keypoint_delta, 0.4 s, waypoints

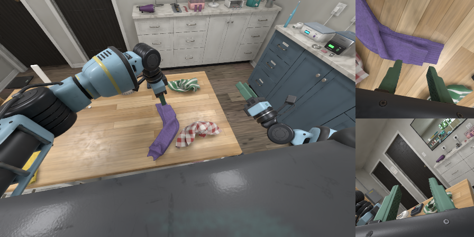R 253 327 385, -44 -23 87, 72 49 50, 50. L -76 426 412, 12 99 5, -41 0 91, 44. Base. Head -10 55. Camera 1380, 0 82 58, 100 0 0

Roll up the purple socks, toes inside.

R500500500 L519578531473505485473501475 B500500500
